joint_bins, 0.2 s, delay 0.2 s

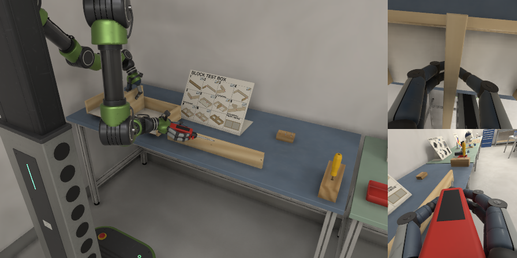R joints -30 -20 90 -91 -55 -149, 413 -284 170, 37 -88 -29, -93 -37 -5, 35, tips 0 -26 144, 12 26 146, -12 26 146. L joints 6 36 44 35 -86 79, 657 235 143, -1 8 -100, 0 -100 -8, 8, tips 0 13 145, 12 -12 146, -12 -12 146. Torso joints 772. Base. Camera -629 -934 905, 74 44 -50, 51 -86 -1

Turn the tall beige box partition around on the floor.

128 128 128 128 128 128 40 128 128 128 128 128 128 128 128 128 128 128 128 128 128 128 0 128 128 128 128 128 128 128 128 128 128 128 128 128
